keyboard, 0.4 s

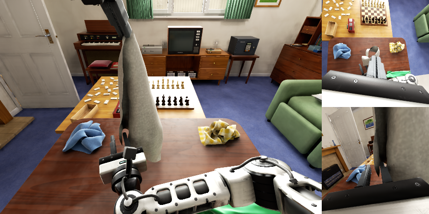R -130 338 319, -35 0 94, 94 0 35, 26. L -75 38 334, 17 84 52, 96 -4 -26, 2. Base. Head 0 34. Camera 1288, 0 57 82, 100 0 0

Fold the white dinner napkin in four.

R> x7
